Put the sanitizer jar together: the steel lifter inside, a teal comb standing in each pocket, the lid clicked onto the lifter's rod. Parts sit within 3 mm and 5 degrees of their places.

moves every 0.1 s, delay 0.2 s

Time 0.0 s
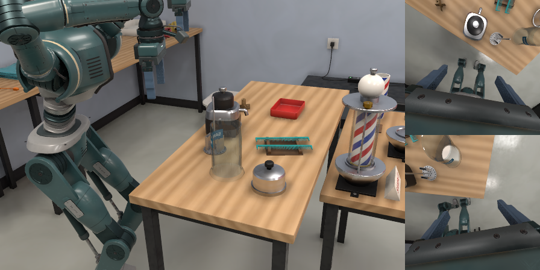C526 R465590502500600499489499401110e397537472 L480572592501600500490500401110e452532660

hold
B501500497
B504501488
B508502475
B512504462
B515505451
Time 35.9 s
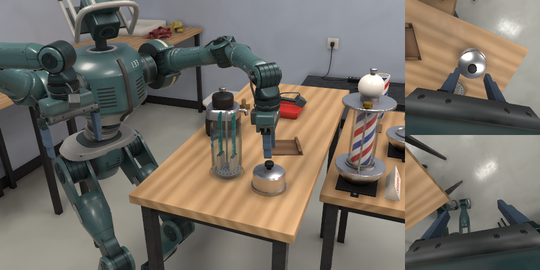C526 R419610462500600499428499431110e347556482 L539637495506600498470500405051e515584568

L501519500500500500496
L501516500
L501513500
L500508500
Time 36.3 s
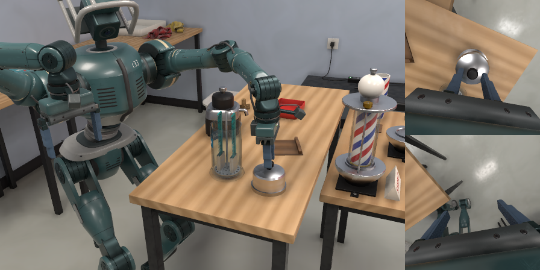C526 R419610462500600499428499431110e347556482 L540645495506600498470500405040e517587568

hold
hold
L500499500500500500460
hold
hold
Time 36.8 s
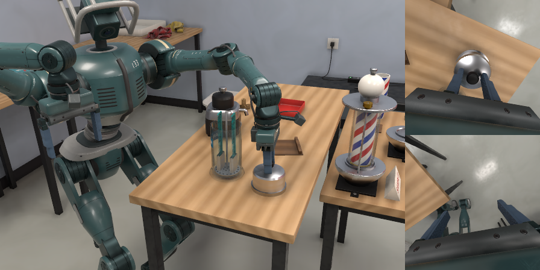C526 R419610462500600499428499431110e347556482 L540648495506600498470500405040e517588568

L500500500
hold
hold
hold
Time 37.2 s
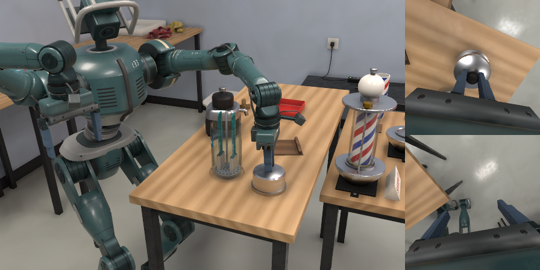C526 R419610462500600499428499431110e347556482 L540648495506600498470500405024e517588568

hold
L500494500
L500487500
L499475500
L498465501
L496454503e494476502
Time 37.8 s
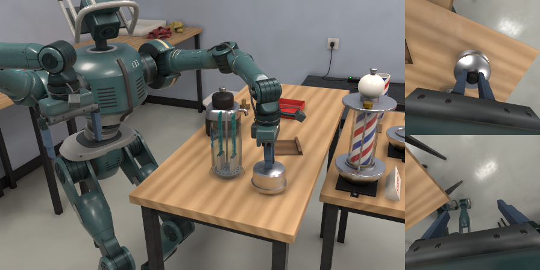C526 R419610462500600499428499431110e347556482 L539642495506600498470500405024e516586569

L493448505e492472504
L491443506
L490442507500501500500
L490441507
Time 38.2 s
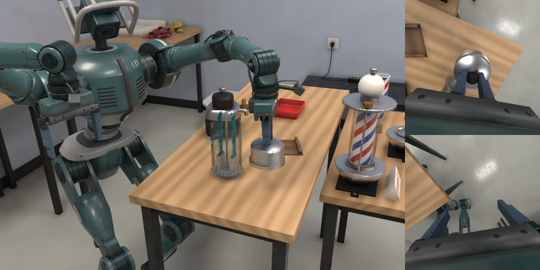C526 R419610462500600499428499431110e347556482 L537621497506600498470500405024e513575570

L489441507
L484443510
L479450514500501500500
L473468519500502500500
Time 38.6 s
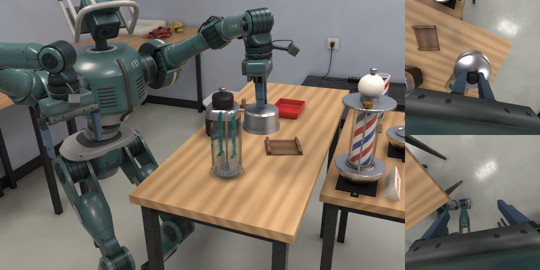C526 R419610462500600499428499431110e347556482 L532596501506600498469500405024e507565570

L468487523500502501500e510479536
L466500524500502501500
L468509523
L473514518501501501500
